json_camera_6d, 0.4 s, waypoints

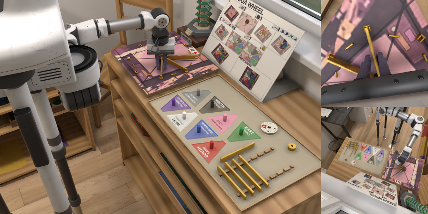R 5 -172 1586, 4 76 65, -100 1 5, 19. Base. Camera 939, -4 -76 -65
{"arm": {"position": [0.005, -0.172, 1.586], "rotation": [-0.034, 0.652, -0.758, -0.999, 0.007, 0.051], "gripper": 0.019}, "base": [0.000, 0.000, 0.000]}

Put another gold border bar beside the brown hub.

{"arm": {"position": [0.009, -0.187, 1.559], "rotation": [-0.029, 0.651, -0.758, -0.999, 0.010, 0.047], "gripper": 0.019}, "base": [0.000, 0.000, 0.000]}
